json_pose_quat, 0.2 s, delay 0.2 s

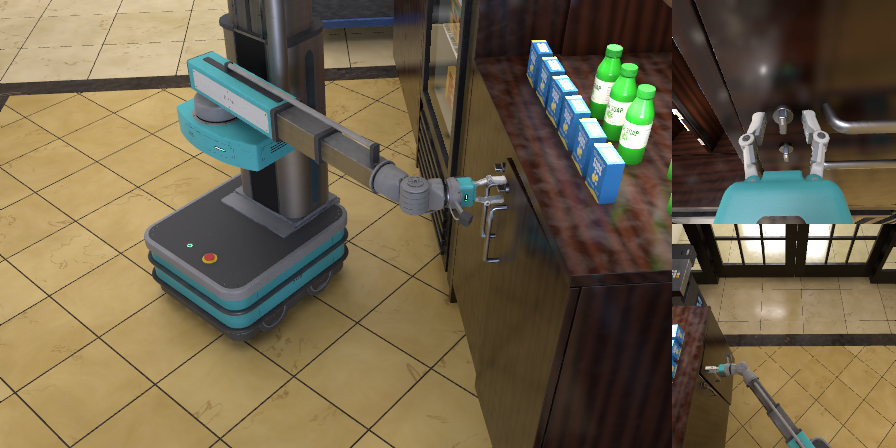R 0 918 829, -73 69 1, -1 0 -100, 40. Camera 1254 1573 1820, -58 -53 -62, -67 74 -2
{"arm": {"position": [0.000, 0.918, 0.829], "rotation": [0.650, -0.648, -0.278, 0.283], "gripper": 0.040}}

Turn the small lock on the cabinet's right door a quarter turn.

{"arm": {"position": [-0.009, 0.925, 0.829], "rotation": [0.651, -0.650, -0.275, 0.280]}}
